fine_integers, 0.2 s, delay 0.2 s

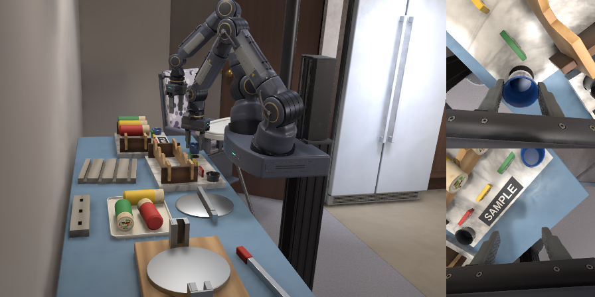R 322 -403 171, 0 0 -100, -67 -74 0, 65. L 285 -153 68, 0 0 -100, 74 -67 0, 51. Base. Camera 668 1553 590, -27 -92 -29, -96 27 6
32240,-40349,17104,29262,-11365,-9,6500,28461,-15283,6850,-28714,-12658,-50,5082,0,0,0

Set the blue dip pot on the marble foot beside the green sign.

32232,-40358,17104,29256,-11368,-8,6500,28610,-15240,6432,-28707,-12638,-239,4812,0,-16,-1
